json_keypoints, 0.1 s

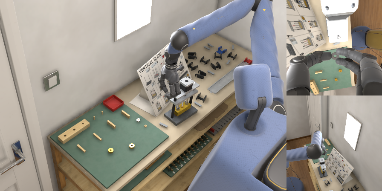R 581 -220 1068, -3 1 -100, -97 25 3, 10, tips 0 -18 158, 15 14 160, -15 15 160. Base. Camera -219 916 2334, 47 -56 -68, -73 -69 6
{"arm": {"points": [584.4, -221.3, 1187.8, 595.8, -223.5, 1067.4, 566.7, -216.1, 1068.3], "thumb": [0.0, -18.0, 158.4], "index": [15.2, 14.1, 160.1], "middle": [-15.2, 14.9, 159.6]}, "base": [0.0, 0.0, 0.000]}

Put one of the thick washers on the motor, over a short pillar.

{"arm": {"points": [570.8, -254.7, 1205.7, 579.9, -256.1, 1085.4, 553.8, -252.7, 1086.2], "thumb": [0.0, -16.7, 158.1], "index": [15.2, 12.5, 159.2], "middle": [-15.2, 13.0, 158.8]}}
